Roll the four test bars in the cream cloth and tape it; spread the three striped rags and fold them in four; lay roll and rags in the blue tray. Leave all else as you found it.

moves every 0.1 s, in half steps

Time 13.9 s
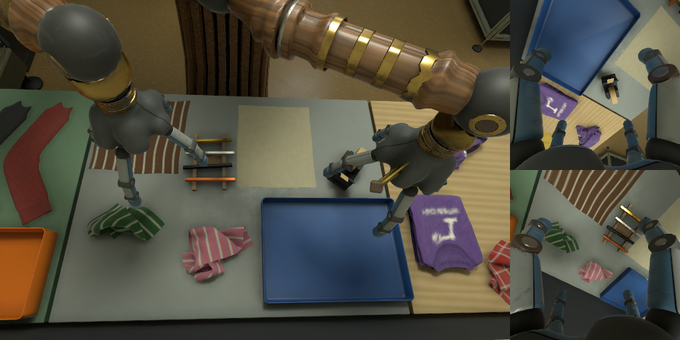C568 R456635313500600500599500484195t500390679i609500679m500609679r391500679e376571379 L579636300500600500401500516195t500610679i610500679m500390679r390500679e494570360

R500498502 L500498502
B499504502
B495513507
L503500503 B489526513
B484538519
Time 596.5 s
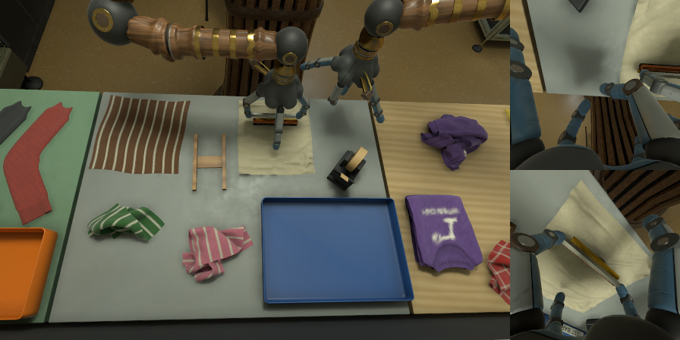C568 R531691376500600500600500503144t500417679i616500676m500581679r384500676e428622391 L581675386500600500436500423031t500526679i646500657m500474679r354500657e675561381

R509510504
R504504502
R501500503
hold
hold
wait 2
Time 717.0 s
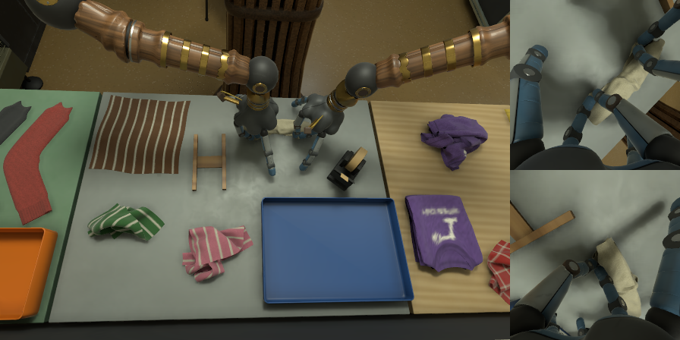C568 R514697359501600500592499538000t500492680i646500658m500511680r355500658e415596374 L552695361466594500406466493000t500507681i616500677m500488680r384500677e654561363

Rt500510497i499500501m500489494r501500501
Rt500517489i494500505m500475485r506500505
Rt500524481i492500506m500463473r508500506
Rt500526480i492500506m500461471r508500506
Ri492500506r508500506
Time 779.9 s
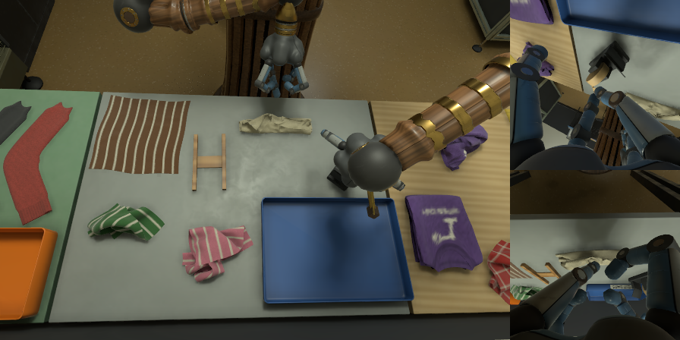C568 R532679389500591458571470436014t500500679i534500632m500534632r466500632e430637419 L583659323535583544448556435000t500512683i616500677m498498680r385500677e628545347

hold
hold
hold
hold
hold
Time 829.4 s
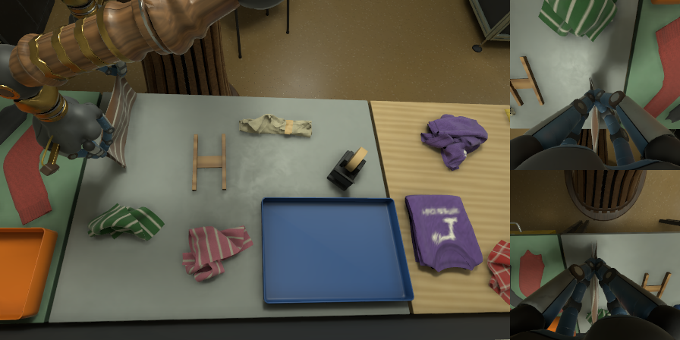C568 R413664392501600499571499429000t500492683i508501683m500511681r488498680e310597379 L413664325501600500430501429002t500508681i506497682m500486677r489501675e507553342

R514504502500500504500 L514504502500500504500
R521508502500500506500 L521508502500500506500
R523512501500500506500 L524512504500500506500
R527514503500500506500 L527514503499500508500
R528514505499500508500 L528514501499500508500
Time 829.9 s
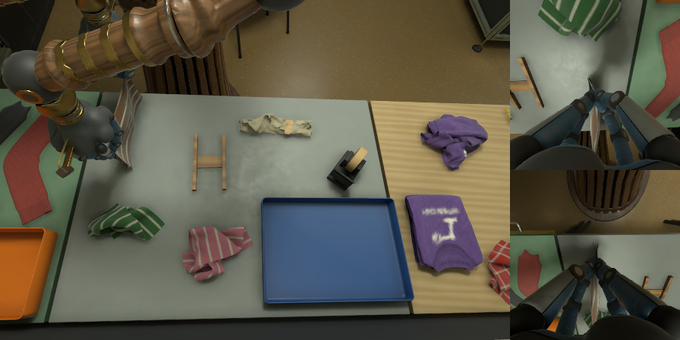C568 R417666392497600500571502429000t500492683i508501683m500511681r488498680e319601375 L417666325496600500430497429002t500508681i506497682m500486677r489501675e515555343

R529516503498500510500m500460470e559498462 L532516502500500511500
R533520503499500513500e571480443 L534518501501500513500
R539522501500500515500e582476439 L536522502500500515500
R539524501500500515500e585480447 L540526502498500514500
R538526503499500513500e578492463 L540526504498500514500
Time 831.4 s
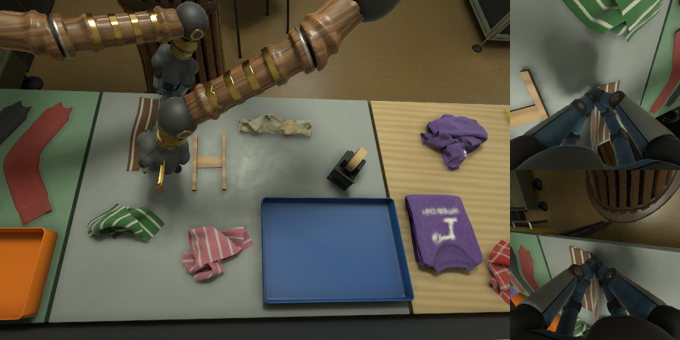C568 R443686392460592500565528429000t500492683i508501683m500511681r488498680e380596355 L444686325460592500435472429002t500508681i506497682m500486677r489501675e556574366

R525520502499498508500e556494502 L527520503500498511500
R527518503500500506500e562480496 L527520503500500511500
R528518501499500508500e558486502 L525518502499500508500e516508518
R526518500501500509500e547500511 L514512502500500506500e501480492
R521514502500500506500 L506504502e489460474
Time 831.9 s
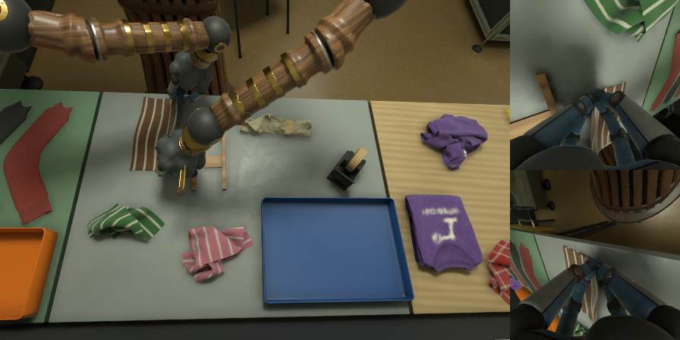C568 R452692392450587499562535430000t500492682i508501683m500511681r488498680e396595357 L451692325451587500439466429002t500508681i506496682m499486677r490500675e561576371

R510508502 Le488470478
R499502502500500500500
hold
Lm504529479
L499498502
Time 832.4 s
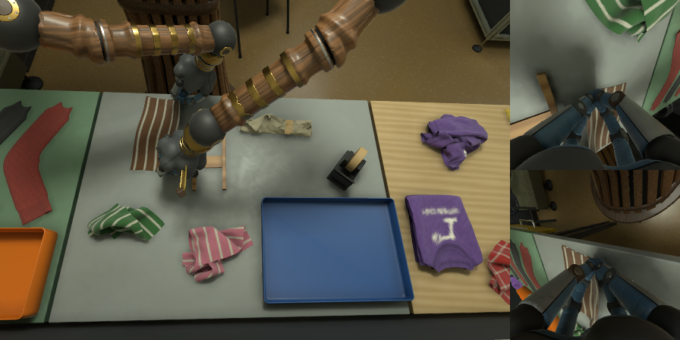C568 R453693392449586499561536429000t500492682i508501683m500511681r488498680e398595358 L451692325451587500439466429000t500507680i506496682m496488676r490500675e560571368

hold
hold
R495498502
hold
hold
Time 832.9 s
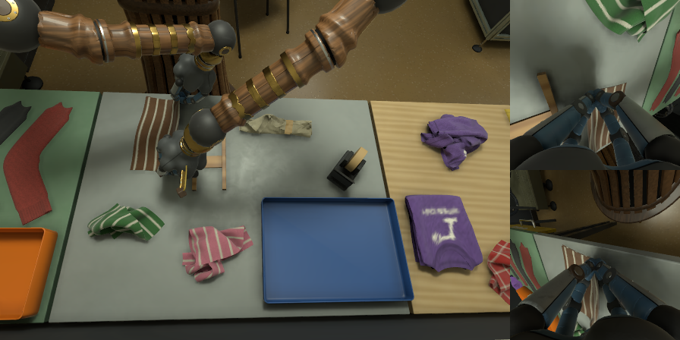C568 R453693392449586499561536429000t500492682i508501683m500511681r488498680e398595358 L451692325451587500439466429000t500507680i505496682m496488676r490500675e560571368

hold
R501500503 L501502503503494499500
R502502501 L506504502506486500500
R502502501 L507506503508484501500t500472481
R501502503 L506506502508486501500
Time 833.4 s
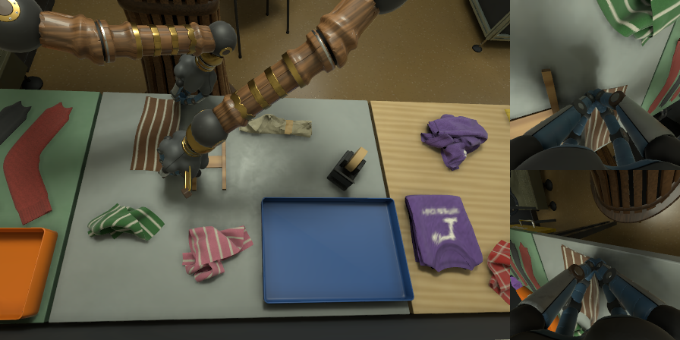C568 R453694392449586499561536429000t500492682i508501683m500511681r488498680e398595358 L452693325451587499445468423000t500507680i505496682m496488676r490500675e561573369

L503502503506490502500
hold
L497498503
hold
hold
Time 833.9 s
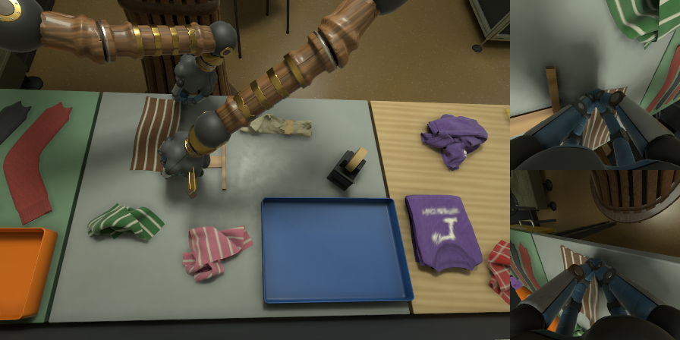C568 R453694392449586499561536429000t500492682i508501683m500511681r488498680e398596358 L453694325450587499449470420000t500508680i505496682m496488676r490500675e562574370

R499498502
hold
L497498503
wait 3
Rt500526484i461499474m500465474r532502476 Lt500478484i464504475m504525482r521500484
Rt500507492i484499488m500492492r510502489 Lt500496493i489504490m504506493r503500495
Rt500482497i518499498m500518499r482502500 Lt500520498i519504498m504484501r481499503
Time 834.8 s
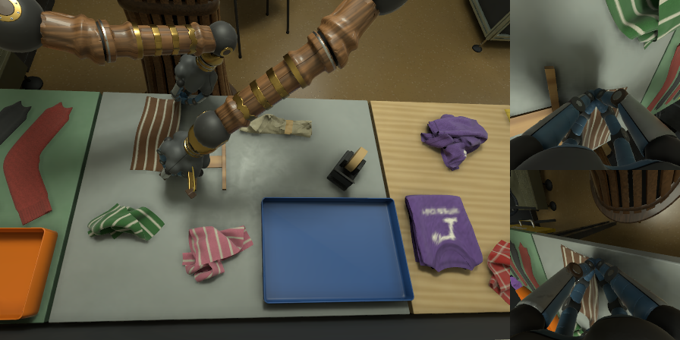C568 R453694392449586499561536429002t500491681i509501683m500512680r488498678e399596358 L453694325450587500449470420003t500511679i506497681m497488675r489502674e561574370

Rt500475498i526499498m500523500r474502502 Lt500526499i531503498m504476503r474499505
Rt500477500i527499499m500526500r473502501 Lm502477505
Rt500486499i519499498m500515499r486500500 Lt500513500i519500500
Rt500494499i508500498m500506499r496500499 Lt500505500m500495501
Ri503500499m500501500 Lt500502500
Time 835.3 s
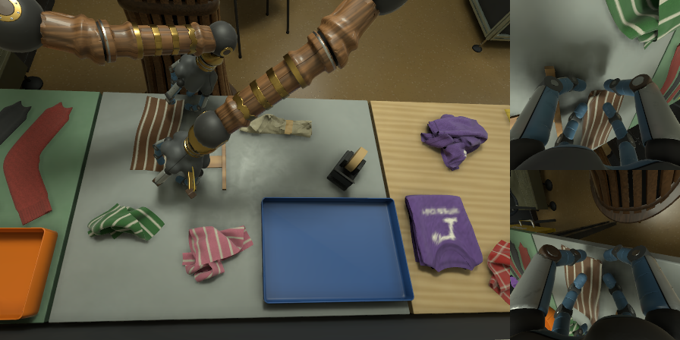C568 R453694392449586499561536429054t500463679i536500678m500537679r463500679e399596358 L453694325450587499449470420054t500537679i536500679m500464679r464500679e561574370

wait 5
R499498502
L499496502
R499498502
R501494503501500498500 L501494503499500497500
R506486502500500496500 L506486502500500496500
R510478502499500491500 L510476502500498494500
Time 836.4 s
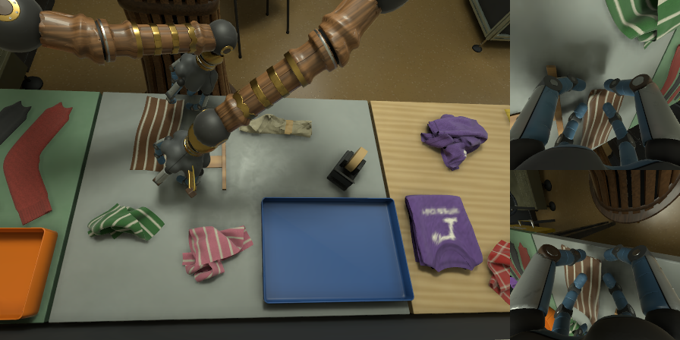C568 R454692392451587499562535430054t500463679i536500678m500537679r463500678e398595358 L453692325451587499448470420054t500537679i537500679m500464679r464500679e562572370

R514470502500500489500 L514468502500498494500
R514464502500500489500 L516466504500500494500e506464492
R513464501499500491500 L516466502500500494500
R498468499500500489500 L511468505502500490500
R479472498501500483500 L508472506500502485500
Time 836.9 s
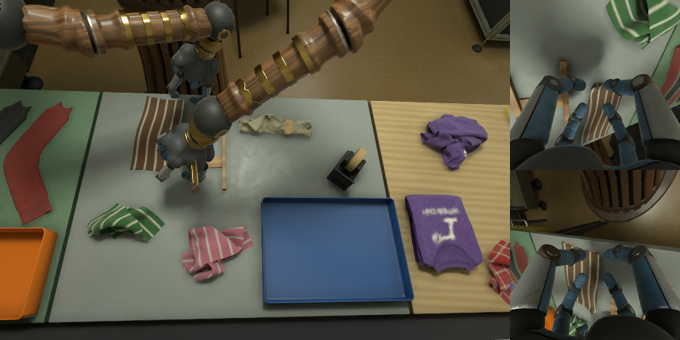C568 R458685392458591499565529430054t500463679i536500678m500537679r463500678e394592355 L458685325456590499448473419054t500537679i537500679m500464679r464500679e564562368

R455474494501500477500e409482475 L503474508500504480500
R432474491499500476500e386478477 L501476513500504480500
R418476488500502478500e370478485 L501476518500506480500
R412478487502500479500e362474494 L504480521500506480500
R416482484501500481500e362472503 L501484524499504482500
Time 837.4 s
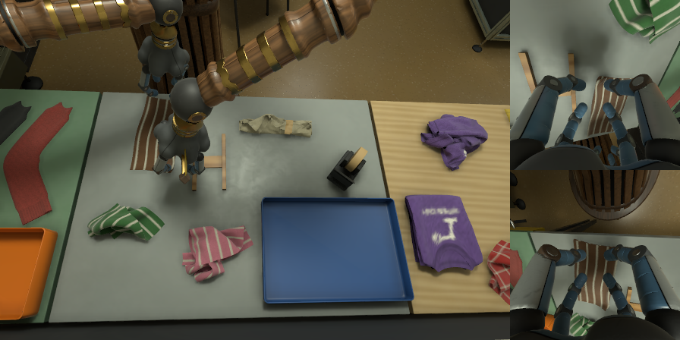C568 R441678389480598499570514430054t500463679i536500678m500537679r463500678e362586350 L460678329474596500440483422054t500537679i537500679m500464679r464500679e558550361

R423488483501500481500e369472513 L500488526499504482500
R434494477501500483500e385470517 L499492528498504484500
R445498471500500489500 L498498532499506487500
R453500461499500491500 L498500540500506489500
R457504452499500491500 L500502548499506491500e483492489
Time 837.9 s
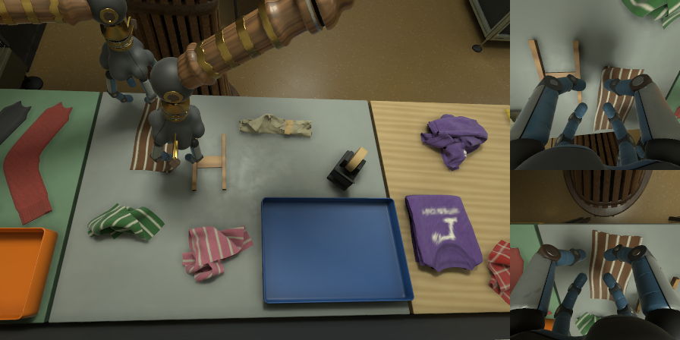C568 R426676383493600499571504430054t500463679i536500678m500537679r463500678e333579354 L461677336486599499435490424054t500537679i537500679m500464679r464500679e552546357

R458504444501500492500 L500504556499506491500
R460504440501500492500 L497504559502506490500
R464504440499502491500 L497506559502504490500
R469504444499502493500e456474516 L498506556499504491500
R475504451500500496500 L499504549
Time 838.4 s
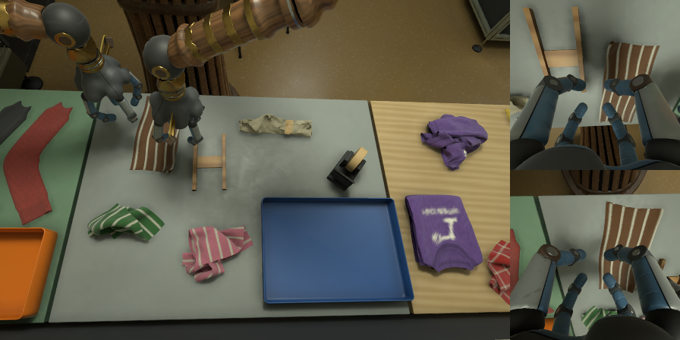C568 R415678365502600500571498429054t500463679i536500678m500537679r463500678e316571360 L461678352495600500431496428054t500537679i537500679m500464679r464500679e548547354

R484504461500500496500 L501504539500504496500
R491504475 L502504527
R496500490
hold
L499498502
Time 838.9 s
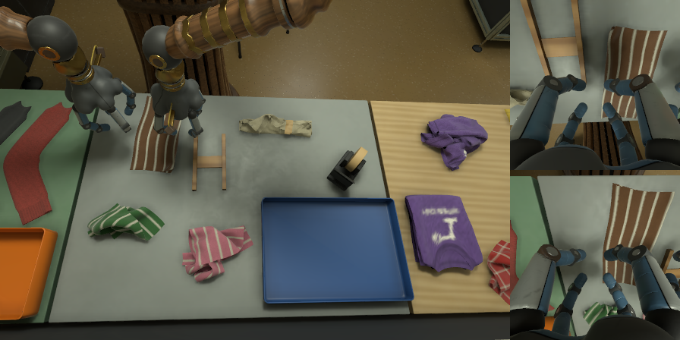C568 R412679359504600500571497429054t500463679i536500678m500537679r463500678e313569362 L461679357497600499430497429054t500537679i537500679m500464679r464500679e547548354

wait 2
L501500503
R503500503
hold
R501498503
L501498503
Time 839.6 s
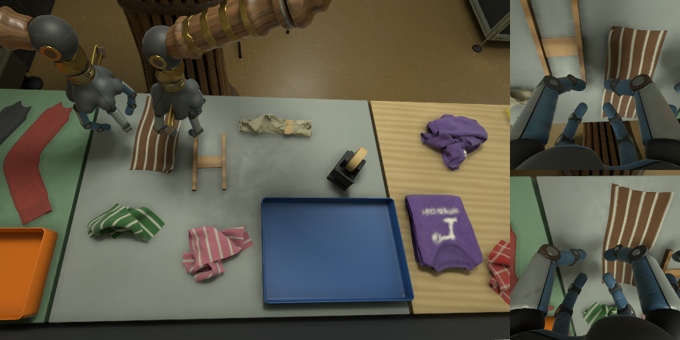C568 R413679359504600500571497429054t500463679i536500678m500537679r463500678e313570361 L461679357497600500430497429054t500537679i537500679m500464679r464500679e547548354

hold
R501502503 L499502502
R504512506500502500500 L495512502500502500500
R507526509500504500500 L490524502500506500500
R508536512500508500500 L486534503500508500500
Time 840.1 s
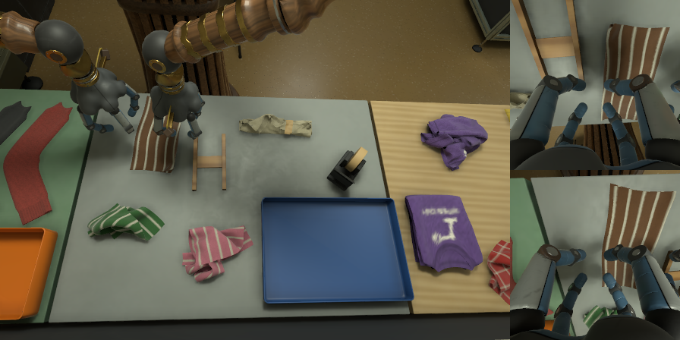C568 R414683360504600500569497428054t500463679i536500678m500537679r463500678e314572362 L460683358497600500428497431054t500537679i537500679m500464679r464500679e546550354

R510542513498510499500e513536505 L484540502500510500500
R511540511498510499500e513534505 L487538505500510500500
R510536508500510500500e510530506 L490534502498510499500
R506530507 L492528503
R503526503 L497526503500502500500
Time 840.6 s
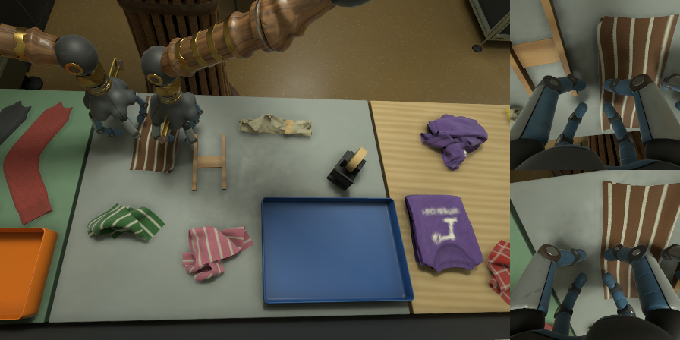C568 R416693362504600499563497423054t500463679i536500678m500537679r463500678e317581364 L456693358497600500423498436054t500537679i537500679m500464679r464500679e540557352

R504522502 L499522502e502524505
R504520502 L499520502e509530510
R502514501 L499514502e512532514
R499508502 L501510503e512528514
R499504502 Le510516508
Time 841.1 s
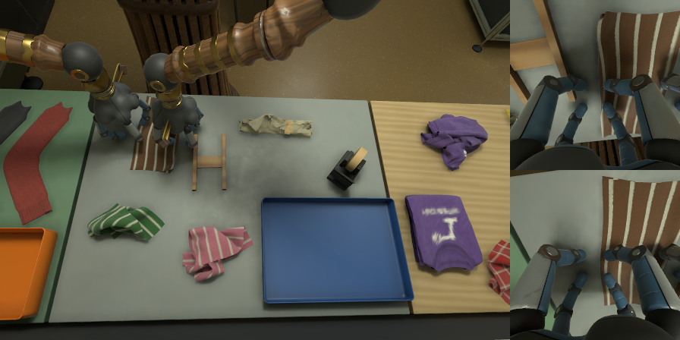C568 R416697362504600499563497423053t500464679i536500678m500537679r463500678e319584364 L456697358497600501423498437053t500537679i536500679m500464679r464500679e542565354

L499502502
hold
Li501500500m500499500r499499500
Rt500502500i498500500m500498500r502500500 Lt500497500i498501500m500502500r503499500
R502502501499502497500t500504500i496500500m500495500r504500500 L497500501499500502500t500495500i496501500m500505500r505500500
R504502502
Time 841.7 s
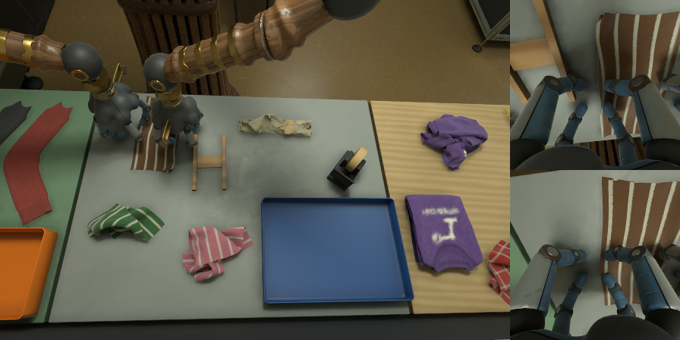C568 R416697362504600500563497422050t500466678i535500679m500535679r465500678e319584364 L456697358497600500423498437049t500534679i535500679m500466679r466500679e542565355

R504502502499500497500t500504500i496500500m500495500r504500500 L497500503499500502500t500495500i496500500m500505500r506500500
R504502502t500504500i496500500m500495500r504500500 L495500502499500502500t500495500i496500500m500505500r506500500
R504500502499500497500i496500500m500495500r504500500 L495500502498500504500t500495500i496500500m500504500r506500500
R504500502500500496500t500503501i496499500m500495500r504500501 Lt500495500i496500500m500505500r506500499
R506500502t500503501i496499501m500495500r504500501 L497500501501500503500t500495500i496500500m500504500r506500499
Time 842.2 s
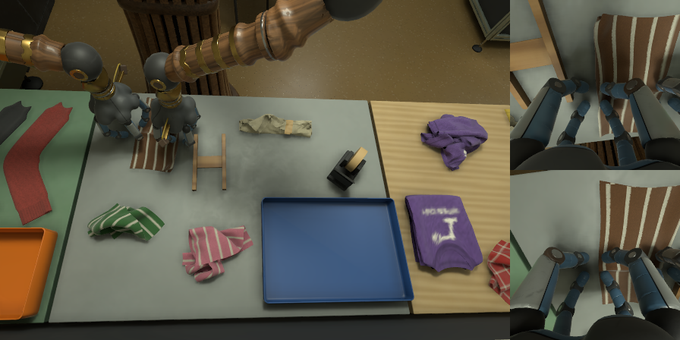C568 R417697362506600499563496422037t500472678i530500679m500528679r471500678e318584365 L455697358495600500423496437034t500527679i529500679m500473679r473501679e543566355

R506500502499500497500t500504500i495500500m500495500r504500500 L495500502t500495500i496500500m500504500r506499500
R506502502499500497500t500505500i495500500m500495500r505500500 L495500502501500503500t500495500i496500500m500504500
R504502502499500497500t500505500i494500500m500494500r505500500 Lt500495500i496500500m500504500r505500500
R504500502499500497500t500504501i495500500m500494500r505500501 L497500503499500502500t500495500i496500501m500504501r506500500
R506500502t500504500i494500499m500494499r505500500 L497500503499500502500t500495500i496500501m500504501r506500500
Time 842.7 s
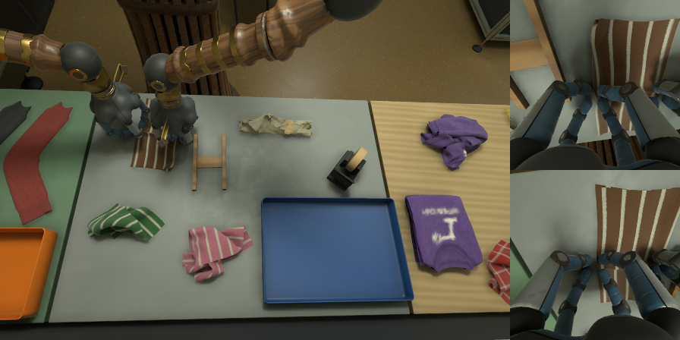C568 R418697361508600499563494423022t500479679i523500679m500521679r478500679e318585365 L454697358493600501423495437020t500519679i523500679m500479679r481500679e543566355

R506500502499500497500t500505500i494500499m500494499r505500500 L497500503499500502500t500495500i495500500m500505500r506500500
Rt500505500i494500500m500494500r506500500 L495500502500500504500t500494500i494500500m500506500r506500500
R504500502501500498500t500505500i495500500m500495500r505500500 Lt500494500i494500500m500506500r507501499
R506500502502500496500t500505500i495500500m500495500r506500500 L497500501t500494500i494500500m500506500r507501499
R506500502t500505500i494500500m500494500r506500500 L497500503499500502500t500493499i494500500m500507500r503501499
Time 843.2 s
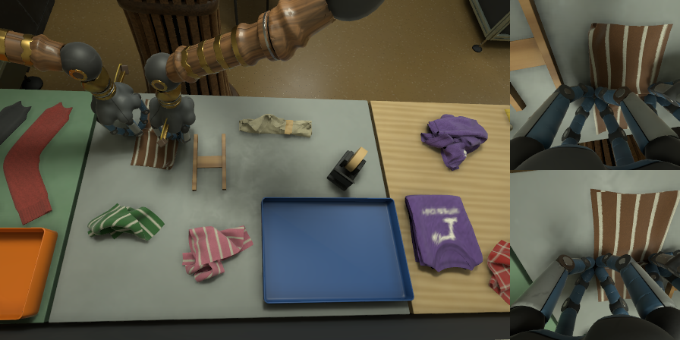C568 R420697362510599499563493423007t500487679i515499679m500514679r486500679e317585366 L453697358491600501423494437008t500513681i515500679m500486680r486499681e544566356

R502500501499500497500t500505500i494501500m500494499r506500500 L497502503t500497498i494500499m500507499
R502500501t500506499i494501499m500492499r506500499 Li493500499m499509500
Rt500507499i492501499m500491500r508500500 Li493500499m499504498
Rt500508499i490501500m501490499r509500500 Li492499501
Rt500509499i490501499m500490497r510500498 Li491499500
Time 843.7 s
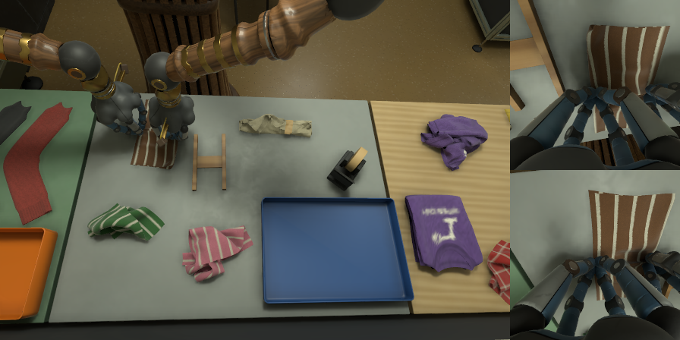C568 R420696361511599499563492423002t500489682i512499683m501511684r490500683e317585366 L452696358490600501423493437004t500513680i509501681m500489681r486499681e544567356

Rt500513496i485501494m499486494r513500495 L499502502t500493496i489499495m500512495r510501495
Rt500521487i471501484m499470484r528500485 Lt500484491i479500484m501526486r523501486
Rt500529480i458500473m499457472r542500474 Lt500476484i468500472m502538474r535501475
R500500500t500531477i454500469m499453468r546500469 L501496503t500474482i464499469m502539470r538501472
R497490501499500497500m499454468 L501488503501500503500
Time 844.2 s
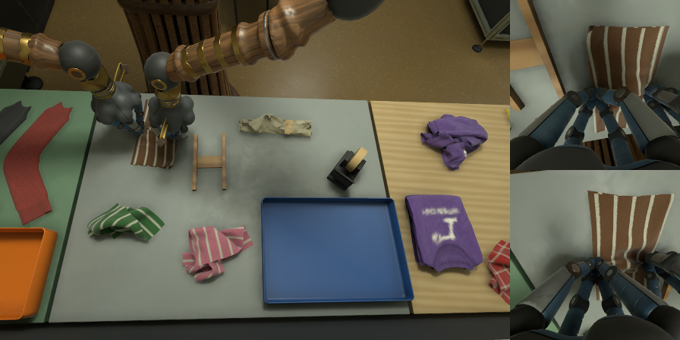C568 R420696361511599499563492423000t500490682i510499684m501509683r492500683e317585366 L452696358490600501423493437001t500512679i508501680m499491681r487499680e544566356

R499480502i455501468r544500469 L499478502i464499471
R498470504499500497500m499454468e491480496 L501468503500500504500
R498466504499500497500 L501464503
R499464502500500496500 L501464503501500503500
R499464502 L498464504
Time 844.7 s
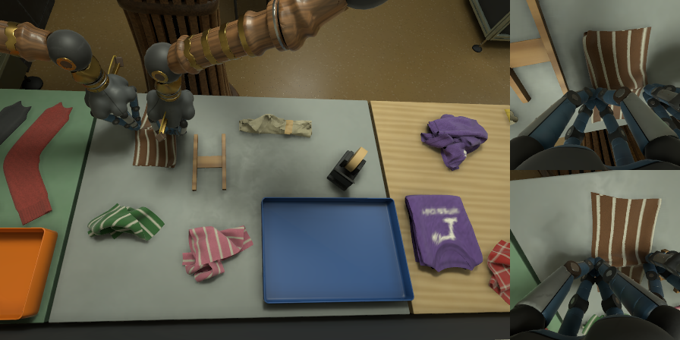C568 R420688361514599498562489423000t500490682i509499683m501509683r492500683e313581367 L452688358487599501423491437001t500512679i508501680m499491681r487499680e548561357

R496464505503498499500 L498464504502498501500
R496462505504498502500t500504497i497502496m500497496r502501496 L498464506502498501500
R497460507504498502500m500498496 L496462509504498502500
R495462511504498500500t500504497i497502496r502502496e492472492 L493460512
R491460511t500505497i494502495m500494495r505501496e489470495 L492460514504498500500
